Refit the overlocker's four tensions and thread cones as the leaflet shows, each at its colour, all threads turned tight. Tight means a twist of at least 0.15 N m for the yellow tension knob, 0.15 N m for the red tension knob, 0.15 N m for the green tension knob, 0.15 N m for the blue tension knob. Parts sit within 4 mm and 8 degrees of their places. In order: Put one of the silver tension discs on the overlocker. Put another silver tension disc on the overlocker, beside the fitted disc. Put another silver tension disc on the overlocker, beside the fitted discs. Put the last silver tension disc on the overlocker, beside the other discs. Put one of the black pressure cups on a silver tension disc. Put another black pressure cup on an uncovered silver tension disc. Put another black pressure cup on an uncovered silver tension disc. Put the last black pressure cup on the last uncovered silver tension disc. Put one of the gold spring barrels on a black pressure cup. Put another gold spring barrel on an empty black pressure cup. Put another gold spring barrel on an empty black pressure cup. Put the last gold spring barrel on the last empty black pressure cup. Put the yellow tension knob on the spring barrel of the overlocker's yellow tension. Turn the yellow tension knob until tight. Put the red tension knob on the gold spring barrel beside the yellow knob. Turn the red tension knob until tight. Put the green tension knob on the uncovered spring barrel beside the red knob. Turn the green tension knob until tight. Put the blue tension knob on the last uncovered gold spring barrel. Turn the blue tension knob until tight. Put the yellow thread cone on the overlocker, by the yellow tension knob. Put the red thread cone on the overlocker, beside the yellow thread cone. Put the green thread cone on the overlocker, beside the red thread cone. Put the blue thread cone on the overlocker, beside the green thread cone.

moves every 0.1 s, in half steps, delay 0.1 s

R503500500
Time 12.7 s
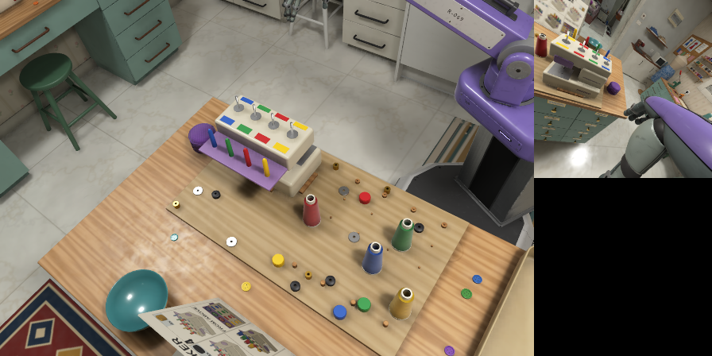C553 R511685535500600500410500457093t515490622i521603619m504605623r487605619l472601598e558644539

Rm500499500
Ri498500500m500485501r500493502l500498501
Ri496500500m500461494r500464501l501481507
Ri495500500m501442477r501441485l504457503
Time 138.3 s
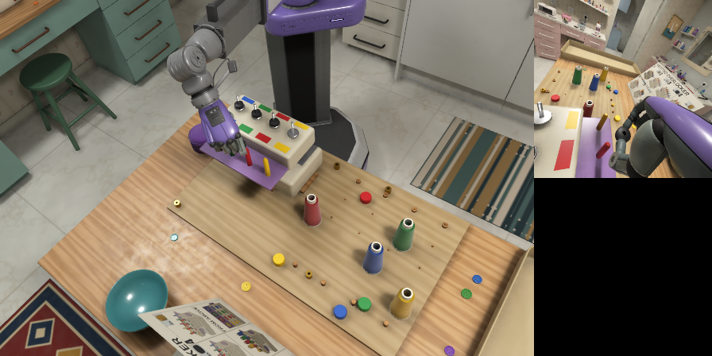C553 R469691421520598506531500405003t518530604i519564604m507532571r492529565l483531557e456648466

R599468556502514499500
R599476556502516499500
R589490553500516500500
R575506547500514500500m500500499r499500498l501500500
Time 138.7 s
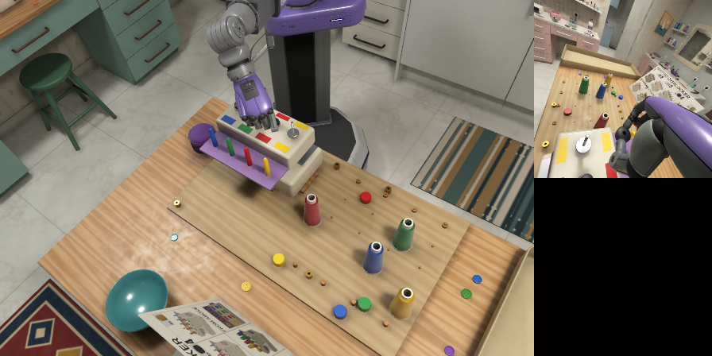C553 R488687432520598505521500402003t518530604i519564604m507532571r492529565l483531557e475644480

R551518532499510498500
R525526516
R506524505
R498516501502500499500t500502499i500497499m500500501r500501499l501500501
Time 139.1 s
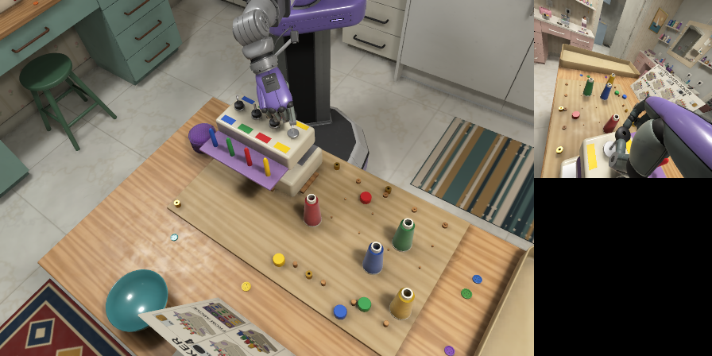C553 R495691436521598503516500401003t518530604i519564604m507532570r492529564l483531557e482649485

R498508501t500501499m500501503r500501501l501500503
Rm500501505r500501503l501500505
Rm500501505r499500504l501500505
Rm500501504l500500505
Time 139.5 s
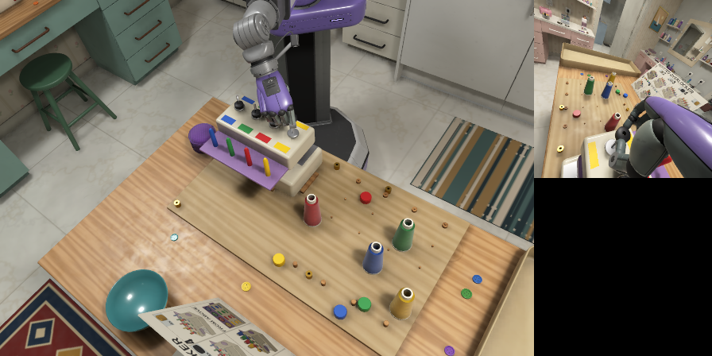C553 R495693436521598504516500401003t518530604i518564605m507533575r492529568l483531560e482650485

hold
hold
hold
Rm500500502r500501500
R498500501
hold
hold
R498498501
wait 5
R498506501
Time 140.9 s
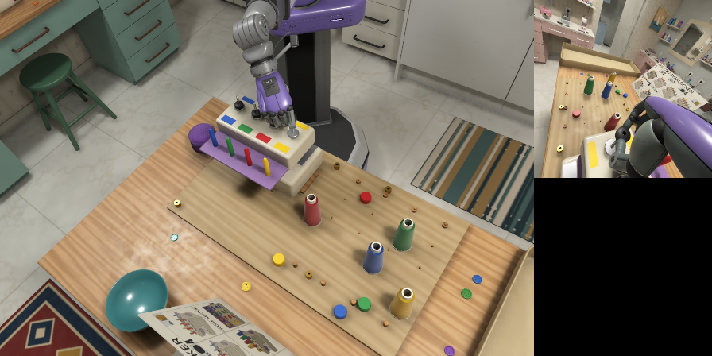C553 R495693436521598504516500401004t518530604i518564605m507533578r492530571l482531563e482650485

R500512503
R500512503
R500508503
R498508501
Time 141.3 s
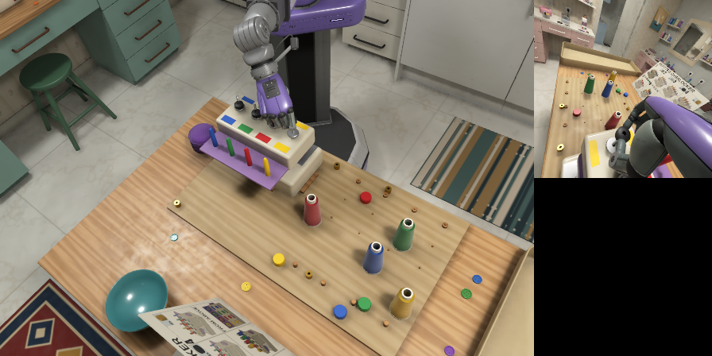C553 R495695436521598504516500401004t518530604i518564605m507533578r492530571l482531563e482652485

R498506501
hold
hold
R500500500
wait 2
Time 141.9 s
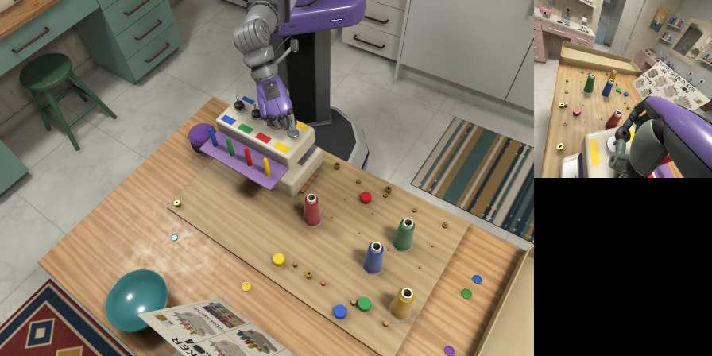C553 R495696436521598504516500401004t518530604i518564605m507533578r492530571l482531563e482652485

R500512503
R500528503
R498536501
R498532501
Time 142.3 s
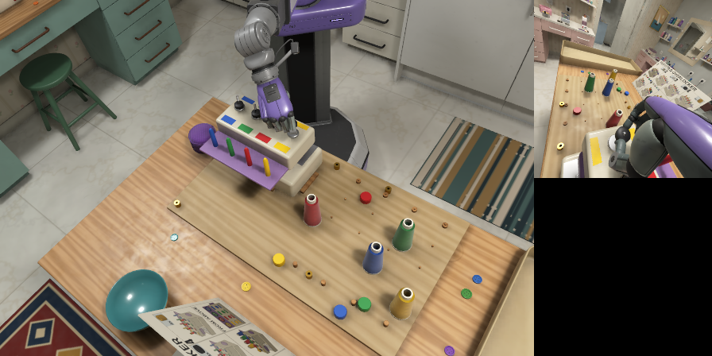C553 R495700436521598504516500401004t518530604i518564605m507533578r492530571l482531563e482656485

R498524501
R500514503i501498499
Rt500501500i500499500
Rt500499500i500501500r500500501
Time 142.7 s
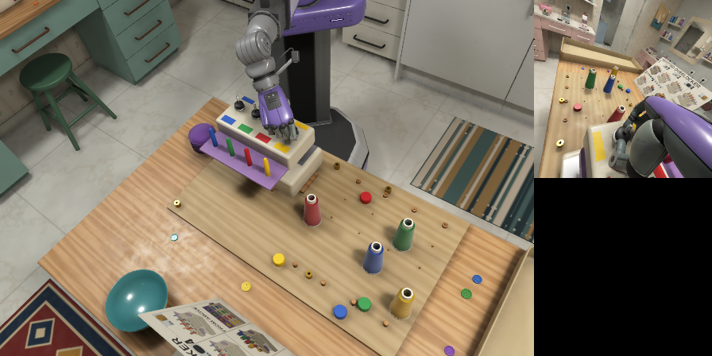C553 R495704436521598504516500401004t518530604i518565605m507534578r492530571l482531563e482659485

Rr500500501
Rt500499500i500501500r500500499
Rt500498500i500501500r500500499
Rt500496501i499503500
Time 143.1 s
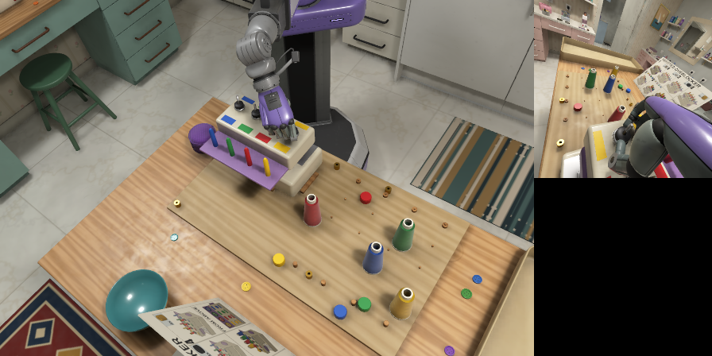C553 R495704436521598504516500401006t518529604i518566605m507534578r492530571l482531563e482659485

Rt499495500i499505500m500501503r500500502l500500502
Rm499502505r500501503
Rm499501503l500502504
Rm500501503r500501503l500502504
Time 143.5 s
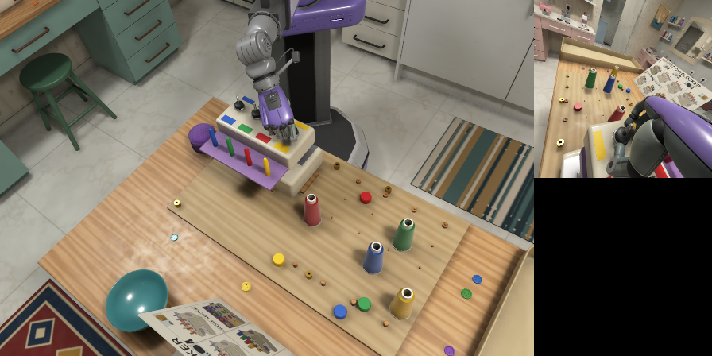C553 R495704436521598504516500401014t517524604i517571605m506535582r492531574l482531565e482659485

Rm500501503l500502504
Rr499500502
Rm500501503r499500502
Rl500500501
Rr500500501
R498494501l500500501
